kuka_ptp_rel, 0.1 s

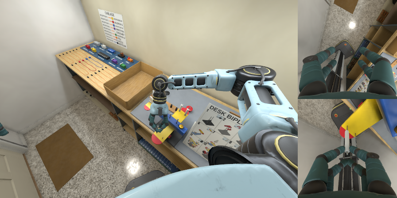R joints 83 54 -98 114 -68 84 -12, 312 -146 216, -49 20 -85, -37 -93 -1, 6, tips 19 -11 130, 19 11 131, -19 6 130, -19 -5 130. L joints 126 85 -101 119 -74 110 1, 360 356 414, 0 0 -100, 81 -59 0, 56, tips 19 36 131, 19 -36 131, -19 -36 131, -19 36 131. Torso joints 856. Base. Head -21 50. Camera 125 -26 701, 59 -23 -77, -35 -94 0

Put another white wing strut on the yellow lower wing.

R: PTP_REL {A1 -0.29, A2 -0.27, A3 -0.16, A4 -0.35, A5 -0.26, A6 -0.26, A7 -0.16}
R: GRIP(0.0)
L: GRIP(56.7)
